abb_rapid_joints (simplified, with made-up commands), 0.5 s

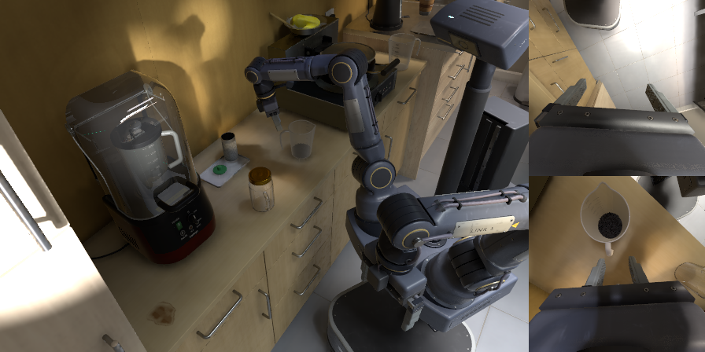R joints 14 6 -43 81 -15 91 -35, 210 -559 163, -24 9 -97, 35 94 1, 42. L joints -13 4 4 84 -20 97 16, 384 226 263, 0 0 -100, 0 100 0, 110. Torso joints 398. Base. Camera 732 514 957, -29 -70 -66, -89 44 -8
T_ROB_R: MoveAbsJ [14.2,5.5,-43.2,80.6,-15.5,90.6,-35.2], v10, fine, tool0;
T_ROB_R: g_MoveTo 42.3;
T_ROB_L: MoveAbsJ [-12.9,4.3,4.5,84.3,-19.6,97.2,15.9], v10, fine, tool0;
T_ROB_L: g_MoveTo 110.0;
Set_torso [397.6];
Set_base [0.0,0.0,0.0];

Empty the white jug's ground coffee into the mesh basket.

T_ROB_R: MoveAbsJ [17.6,8.8,-44.7,78.5,-13.1,89.3,-38.8], v50, fine, tool0;
